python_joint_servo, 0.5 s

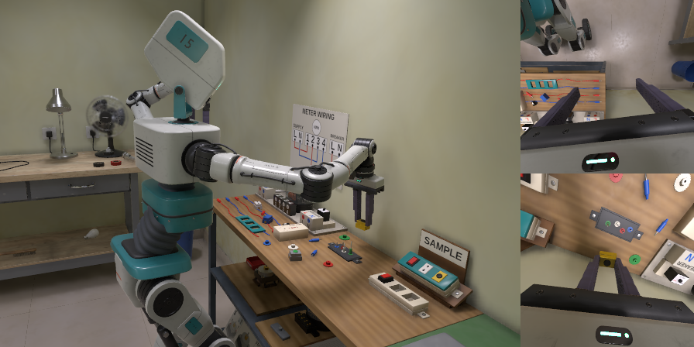R joints 81 55 -69 79 -100 94 -163, 557 -389 114, 14 1 -99, -9 100 0, 34. L joints 167 73 -130 113 123 -115 40, 302 375 314, 0 0 -100, 0 100 0, 128. Torso joints 310. Base. Camera -461 -1250 605, 54 80 -26, 83 -55 3
right.servo_j([1.412, 0.964, -1.212, 1.380, -1.746, 1.642, -2.851])
right.gripper.move(0.034)
left.servo_j([2.923, 1.268, -2.262, 1.966, 2.145, -2.009, 0.694])
left.gripper.move(0.128)
torso.move(0.310)
base.move(0.000, 0.000, 0.000)

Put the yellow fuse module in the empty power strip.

right.servo_j([1.427, 1.161, -1.173, 1.402, -1.760, 1.715, -2.498])
right.gripper.move(0.024)
